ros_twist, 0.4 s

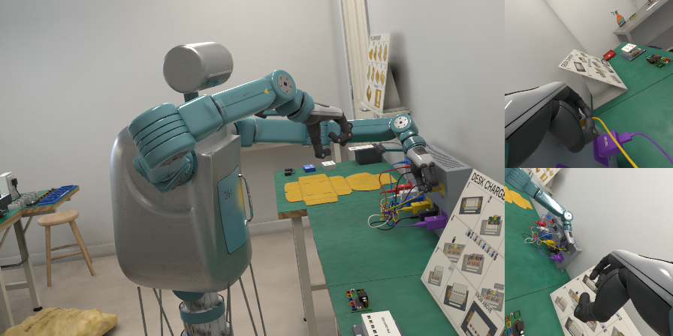R 442 -151 1173, 19 18 -97, 68 68 26, 18, tips 17 24 106, 17 70 108, 7 43 74. L 628 205 961, 6 -22 -97, -43 87 -22, 0, tips 16 -38 106, 19 -51 108, 7 -44 70. Base. Camera 600 -1437 1424, -26 94 -20, 96 24 -15

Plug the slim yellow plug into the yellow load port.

right_twist: {linear: {x: 0.000, y: 0.000, z: 0.000}, angular: {x: 0.00, y: 0.00, z: 0.00}}
right_gripper: {position: 0.018}
right_thumb: {thumb_x: 0.000, thumb_y: 0.000, thumb_z: 0.000}
right_index: {index_x: 0.000, index_y: 0.000, index_z: 0.000}
right_middle: {middle_x: 0.000, middle_y: 0.000, middle_z: 0.000}
left_twist: {linear: {x: 0.000, y: 0.001, z: 0.002}, angular: {x: -0.11, y: 0.00, z: 0.02}}
left_gripper: {position: 0.000}
left_thumb: {thumb_x: 0.000, thumb_y: 0.000, thumb_z: 0.000}
left_index: {index_x: 0.000, index_y: 0.000, index_z: 0.000}
left_middle: {middle_x: 0.000, middle_y: 0.000, middle_z: 0.000}
cmd_vel: {linear: {x: 0.000, y: 0.000}, angular: {z: 0.000}}
